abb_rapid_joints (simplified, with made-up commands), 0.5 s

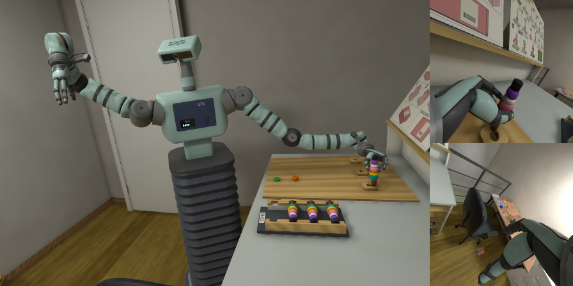R joints 39 127 -9 101 149 -92 42, 339 -421 513, 0 0 -100, 100 0 0, 81, tips 13 -10 103, 18 89 104, 3 90 105. L joints 27 36 75 47 86 -96 17, 443 626 95, 59 -71 -38, -77 -64 0, 13, tips 13 -20 104, 12 -56 105, 6 -37 60. Torso joints 398. Base. Camera 1279 -111 565, -95 15 -29, 19 97 -13
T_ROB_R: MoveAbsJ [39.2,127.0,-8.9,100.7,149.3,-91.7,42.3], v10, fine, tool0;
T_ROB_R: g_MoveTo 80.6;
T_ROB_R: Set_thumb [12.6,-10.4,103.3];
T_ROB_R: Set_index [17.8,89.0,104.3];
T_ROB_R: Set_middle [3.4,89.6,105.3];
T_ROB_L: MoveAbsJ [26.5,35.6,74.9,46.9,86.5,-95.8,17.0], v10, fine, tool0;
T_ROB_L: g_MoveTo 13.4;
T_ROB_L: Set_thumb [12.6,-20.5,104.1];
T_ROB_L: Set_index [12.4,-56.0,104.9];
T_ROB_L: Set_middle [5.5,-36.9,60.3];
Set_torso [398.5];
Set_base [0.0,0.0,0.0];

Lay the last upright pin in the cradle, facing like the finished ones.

T_ROB_R: MoveAbsJ [39.2,127.0,-9.0,100.7,149.3,-91.7,42.3], v10, fine, tool0;
T_ROB_L: MoveAbsJ [26.5,35.5,74.8,47.6,86.6,-96.0,17.7], v10, fine, tool0;
T_ROB_L: g_MoveTo 0.0;
T_ROB_L: Set_thumb [16.5,-52.0,91.2];
T_ROB_L: Set_index [18.4,-26.1,90.7];
T_ROB_L: Set_middle [5.6,-36.9,55.9];
Set_base [-0.1,0.0,0.0];
